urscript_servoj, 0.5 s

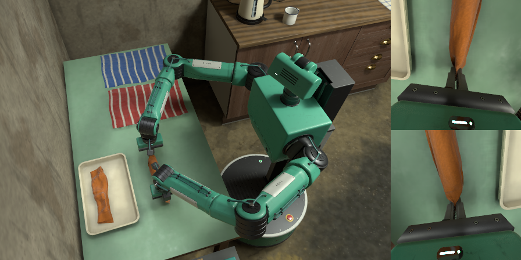R joints 91 29 -92 90 89 -86 -29, 641 -108 846, 4 2 -100, 100 -1 4, 3. L joints 109 28 -118 92 107 -69 -33, 636 129 847, 3 -5 -100, -100 0 -3, 4. Torso joints 498. Base. Camera 721 729 2139, -20 -56 -80, -95 31 2
servoj([1.5869, 0.5031, -1.5981, 1.5639, 1.5569, -1.5095, -0.5046]) # right
rq_move(247) # right
servoj([1.9034, 0.4921, -2.0542, 1.5989, 1.8654, -1.1964, -0.5843]) # left
rq_move(245) # left
set_torso([0.498])
set_base([0.000, 0.000, 0.0000])

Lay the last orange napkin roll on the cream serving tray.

servoj([1.6167, 0.4803, -1.5822, 1.5048, 1.5259, -1.5110, -0.5408]) # right
rq_move(251) # right
servoj([1.9241, 0.4778, -2.0373, 1.5430, 1.8418, -1.1941, -0.6094]) # left
rq_move(250) # left
set_torso([0.500])
set_base([0.000, 0.000, 0.0001])
